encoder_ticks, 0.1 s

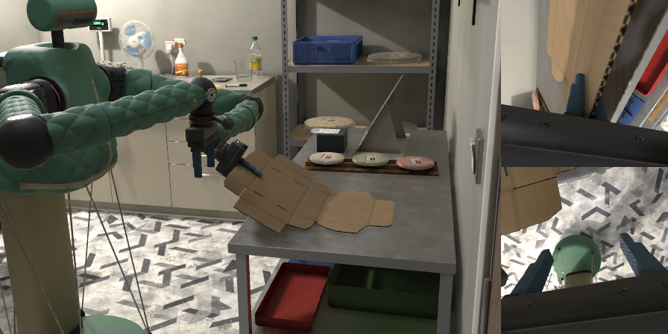R joints 94 56 -88 124 94 -93 67, 635 -223 182, 0 0 -100, 1 -100 0, 90. L joints 73 31 -89 125 17 -95 1, 721 -10 96, 83 2 -55, -55 -1 -83, 3. Torso joints 644. Base. Camera 1244 -1705 666, -29 91 -29, 95 29 -4
3116,2683,1044,3455,3119,990,2813,90,2883,2400,1040,3470,2241,965,2057,3,644,0,0,2048

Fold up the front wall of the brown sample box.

3116,2683,1044,3455,3119,990,2813,90,2907,2396,1095,3431,2413,975,2013,0,645,0,0,2048
